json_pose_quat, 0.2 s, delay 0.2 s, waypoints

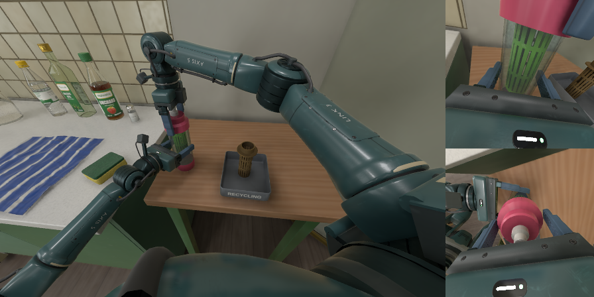R 564 -50 204, 0 0 -100, 87 -48 0, 92. L 569 -55 109, 61 -78 -12, -79 -61 1, 72. Base. Head -22 41. Camera 108 -31 467, 70 -28 -66, -37 -93 0
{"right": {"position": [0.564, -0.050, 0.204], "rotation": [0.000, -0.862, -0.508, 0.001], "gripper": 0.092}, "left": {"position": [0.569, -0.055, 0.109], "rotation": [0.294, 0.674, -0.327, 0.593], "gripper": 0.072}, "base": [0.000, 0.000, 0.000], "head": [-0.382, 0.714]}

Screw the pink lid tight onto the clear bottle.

{"right": {"position": [0.564, -0.049, 0.204], "rotation": [-0.001, -0.560, -0.828, 0.001]}, "left": {"position": [0.569, -0.055, 0.110], "rotation": [0.295, 0.673, -0.331, 0.592], "gripper": 0.066}}
